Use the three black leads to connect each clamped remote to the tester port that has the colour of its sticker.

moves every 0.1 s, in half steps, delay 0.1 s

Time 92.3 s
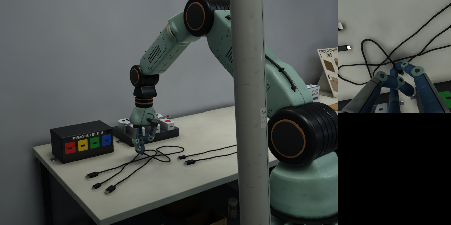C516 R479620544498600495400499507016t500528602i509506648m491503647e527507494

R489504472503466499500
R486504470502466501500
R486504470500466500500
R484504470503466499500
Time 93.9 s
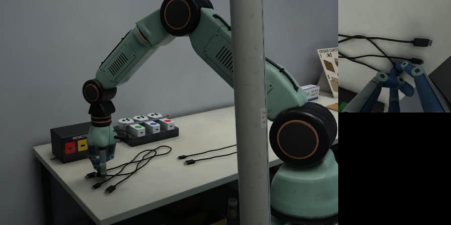C516 R450623506501600500422500437016t500528602i509506648m491503647e512506477

R471500478
R483500489
hold
hold
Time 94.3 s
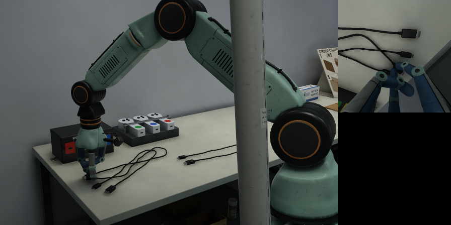C516 R445623503500600500422500437016t500528602i509506648m491503647e509508475

hold
hold
hold
R494500495501498498500
R488500489502496496500
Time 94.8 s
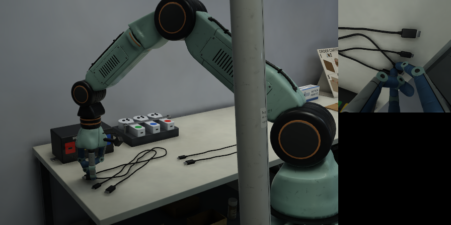C516 R445623503500600500422500437016t500528602i509506648m491503647e509508475

R479500485503494495500
R473500482503492490500
R469500478505490487500
R467502477505486485500
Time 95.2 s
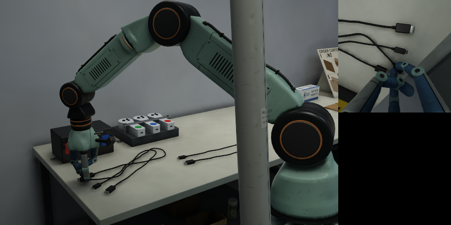C516 R440623499506600502426506433016t500528602i509506648m491503647e505511473

R469502478506484483500
R472502479507486481500
R473504482508486484500
R475506483508484484500
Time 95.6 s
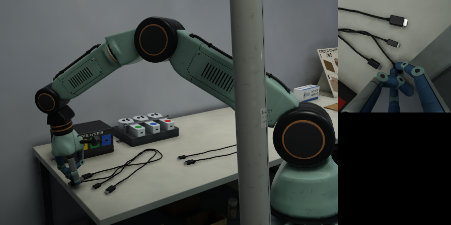C516 R434623494519598509435519426016t500528602i509506648m491503647e497520468

R477506484507486486500
R479508485506490488500
R484510487504494493500
R488510489
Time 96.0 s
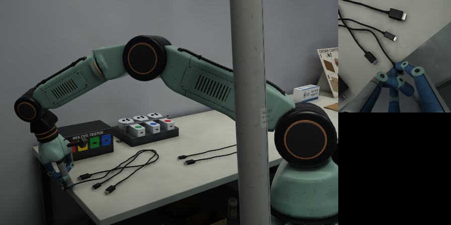C516 R429625491527595515445529422016t500528602i509506648m491503647e490530464

R494506495
hold
Ri502500498m497506500
Ri503501497m496509499
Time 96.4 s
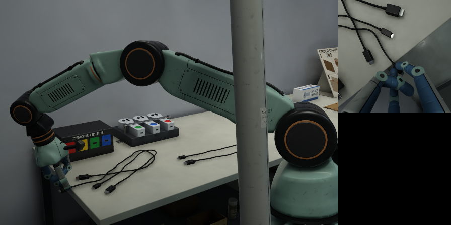C516 R428626490527595516445529421016t500528602i509506648m491502647e489532463

Ri508504499m490509499
Ri511507500m489506498
Ri508505502m489503500
Ri502502501m496500501
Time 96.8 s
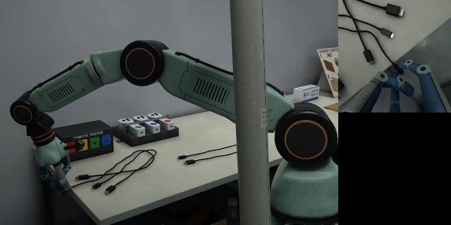C516 R428626490527595516445529422031t500528602i518510646m482511645e489532463

Rm501499502
Ri498499500
hold
hold
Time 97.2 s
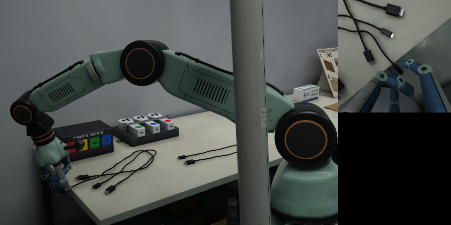C516 R428626490527595516445529422032t500528602i518511647m480511647e489532463

Rm501500500
hold
hold
hold
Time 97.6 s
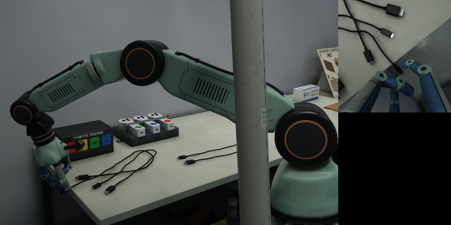C516 R428626490527595516445529422031t500528602i518511647m481510647e489532463

hold
hold
hold
R502502501504504504500
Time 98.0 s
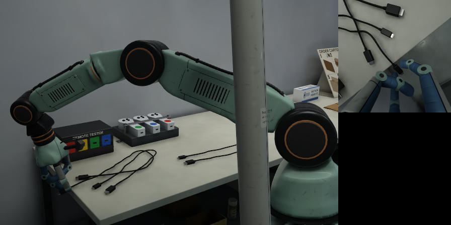C516 R428626490527595516445529422031t500528602i518511647m482510647e489532463

R502502501506508510500
R504500500509512513500
R504500500510514516500
R504502497512514517500
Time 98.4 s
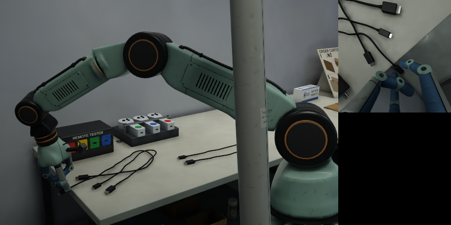C516 R428626490521596519438528427031t500528602i518511647m482510647e491528463

R503502499512514517500
R503502499514516516500
R504504497512514515500
R503506499512512513500
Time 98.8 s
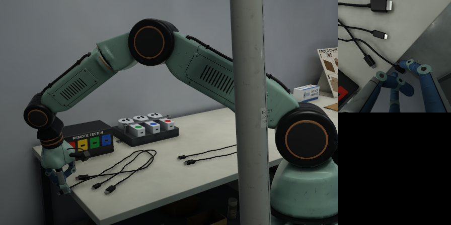C516 R429626490511596526426526437031t500528602i518511647m482510647e494521461

R504506502511512510500
R503508504507508508500
R503508504
R501506503
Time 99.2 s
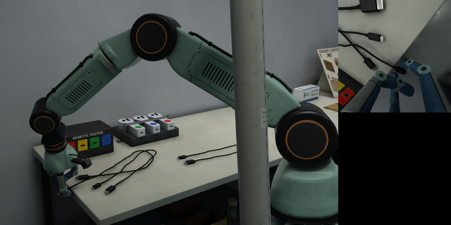C516 R429628491506595532421524444031t500528602i518511647m482510647e495518460

hold
hold
hold
R499498497501500498500
R499498497504498497500
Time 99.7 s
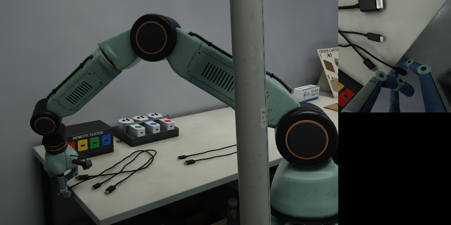C516 R429628491506595532421524444031t500528602i518511647m482510647e495518460

R499500497
R499500497
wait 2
Ri491494500m510494500
hold
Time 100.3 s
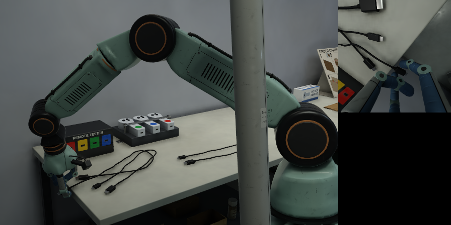C516 R429628490507594533421526444031t500528602i518511647m482510647e495518460

Ri492495499
Ri493497498m507497498
Ri490496496m510497496
Ri486496494m514496494
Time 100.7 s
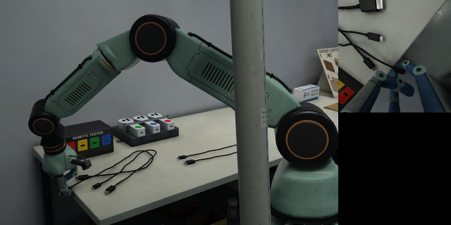C516 R429628490507594533421526444021t500528602i513506648m487506648e495518460

Ri483496493m516496493
Ri480496491m519497491
Ri478497489m521497489
hold
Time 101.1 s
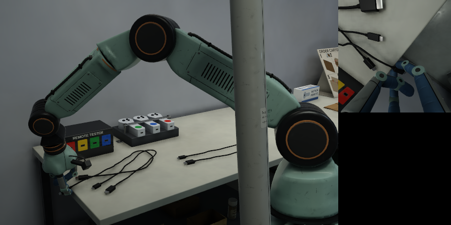C516 R429628490507594533421526444020t500528602i512504648m488504648e495518460

hold
R500494500
R500490500
R502484501
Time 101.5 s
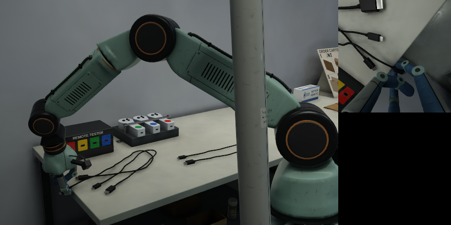C516 R429628490507594533421526444019t500528602i512505648m488504648e495518460

R505480503
R510478507
R513478509
R517480511
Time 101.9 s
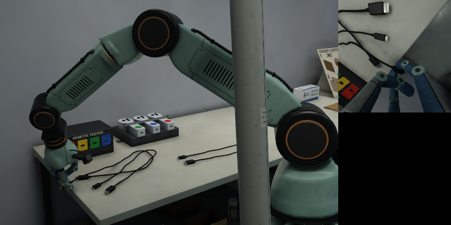C516 R430624491507594533421526444019t500528602i511505648m488504648e497515460

R520482514
R512490511
hold
hold
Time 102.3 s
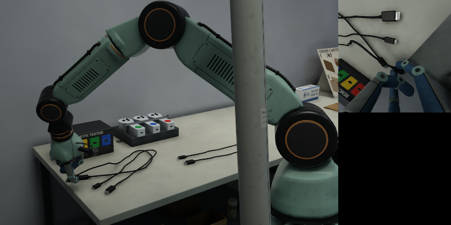C516 R434620494507594533421526444019t500528602i511505648m488504648e500511461

hold
R510488512500504500500
R522476527497508501500
R536472543495520502500
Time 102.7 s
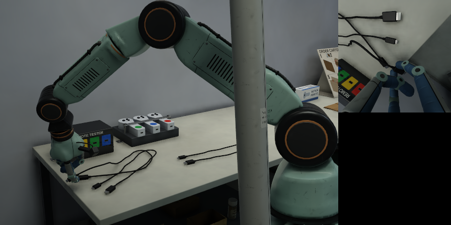C516 R434619495507594533421526445019t500528602i511505648m488504648e500511461

R547472557494534504500
R553476563491544504500
R558480563491546504500
R558484563490548506500
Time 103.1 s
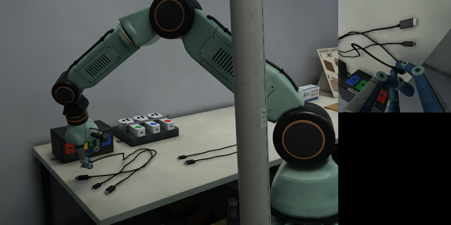C516 R444613506512596526409521463019t500528602i511505648m488504648e507506468

R556488562492548507500
R555490564494548508500
R553492560494548508500
R552494562495548509500
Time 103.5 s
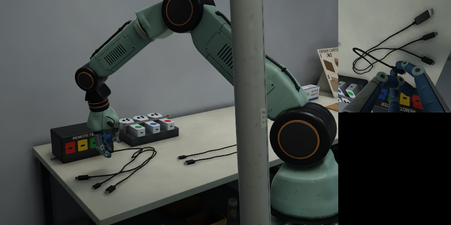C516 R457611519514598515401514497019t500528602i511505648m488504648e514503476

R550498561495546509500
R552500562497548510500
R551500564499548511500
R550502565499548511500
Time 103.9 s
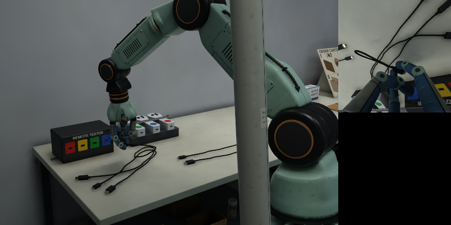C516 R468610533510599507406508533019t500528602i511505648m488504648e520503483

R547504566499548511500
R545508570501548512500
R543510575504546511500
R532514579503538508500
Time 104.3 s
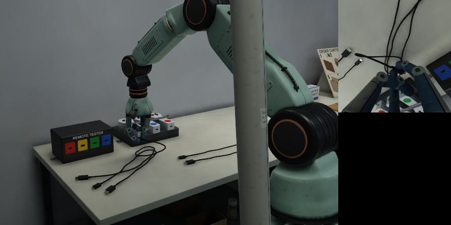C516 R478611548503600503424500565019t500528602i511505648m488504648e527504491

R521516578503530508500
R509520567502518505500
R497516546502506501500
R493510523
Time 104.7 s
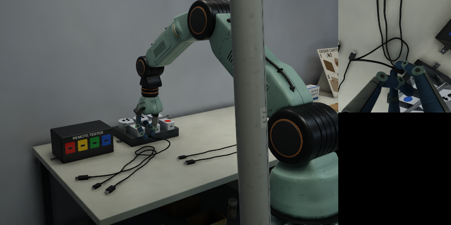C516 R483614564499600504441496581019t500528602i511505648m488504648e529511499

hold
hold
hold
R499500502
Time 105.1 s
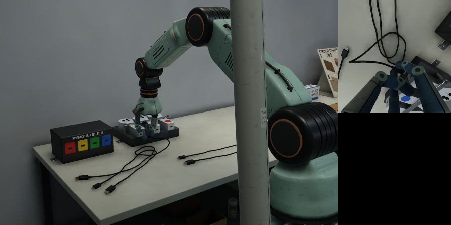C516 R482616567499600505442496581019t500528602i511505648m488504648e528514501

R497498505501500503500
R495498506503500504500
R494500508503500504500
R493500510503500504500
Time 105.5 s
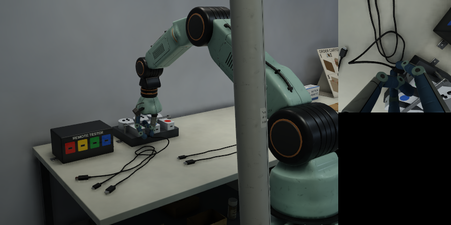C516 R482615568498600506442494581019t500528602i511505648m488504648e528514501

R493500510
R494500508501500503500
R495500506
hold
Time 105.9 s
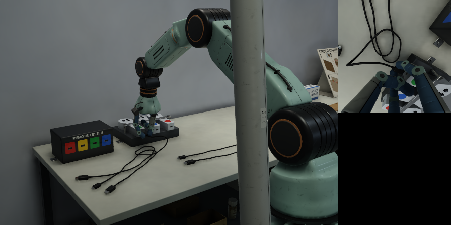C516 R480615570496600507442492581019t500528602i511505648m488504648e528515502

hold
Ri495500497m506501498
Ri493501496m508502497
Ri490501494m511502495
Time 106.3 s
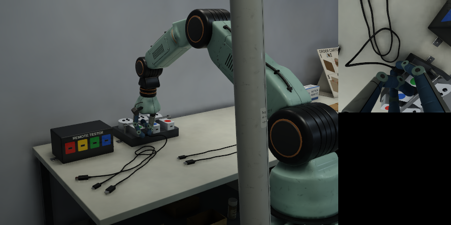C516 R480615571495600507442491581020t500528602i512505648m488504648e528515502

Ri486501493m514502493
Ri483500493m517500492
Ri480499492m519498491
hold
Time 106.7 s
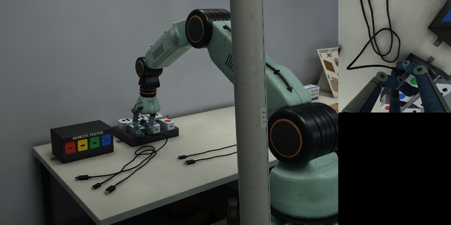C516 R480615571495600507442491581021t500528602i512506647m488508647e528515502

hold
hold
hold
Ri495499499m506495498
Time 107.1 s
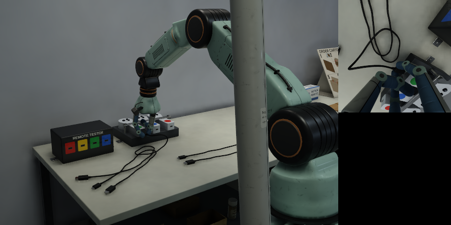C516 R480615571495600507442491581021t500528602i511506647m488508648e528515502

Ri492498498m509492497
Ri490497496m512490495
Ri486498494m516491492
Ri483498492m518495490
